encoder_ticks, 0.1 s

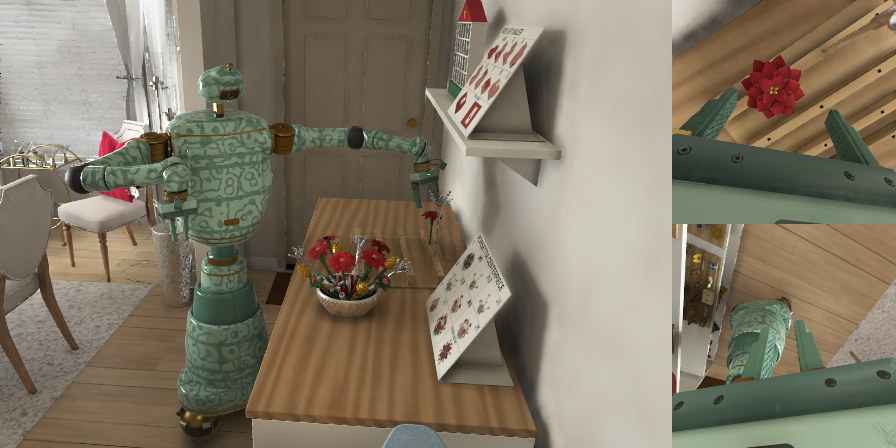R joints 85 57 -77 123 127 -118 -80, 393 -241 1046, 0 1 -100, 7 -100 -1, 25. L joints 73 85 -67 65 115 -88 20, 420 699 1042, 26 8 -96, 27 -96 -1, 100. Torso joints 374. Base. Camera 2014 -561 1691, -82 44 -35, 47 88 2
3011,2701,1170,3446,3494,707,1141,25,2875,3016,1290,2782,3352,1048,2277,100,374,0,0,2048

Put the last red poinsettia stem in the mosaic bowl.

3011,2701,1169,3446,3494,706,1141,25,2869,3014,1292,2750,3358,1063,2242,100,374,0,0,2048
